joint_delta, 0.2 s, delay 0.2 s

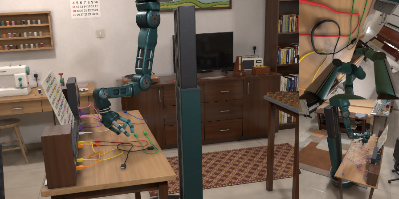R joints -37 6 86 9 -98 -117, 228 233 74, -70 33 -63, -57 27 78, 42, tips 0 30 107, 25 15 152, -25 15 152. Torso joints 792. Base. Camera 184 1847 628, -4 -97 -23, -100 6 -5

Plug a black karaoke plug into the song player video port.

R352535412485547411501t500500500i500500500m500500500
